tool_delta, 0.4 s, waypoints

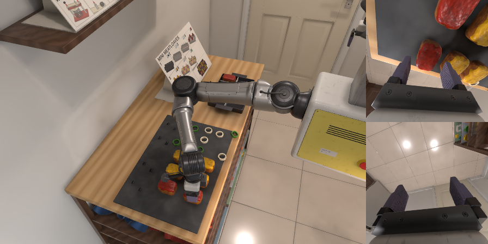R 801 693 1138, 0 100 0, -88 0 47, 94. L -4 921 535, 0 100 1, 16 -1 99, 68. Base. Camera 992, -3 72 70, 100 5 0

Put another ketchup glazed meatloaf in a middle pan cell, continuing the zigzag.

R500500500 L503501507500500511495 B500500500
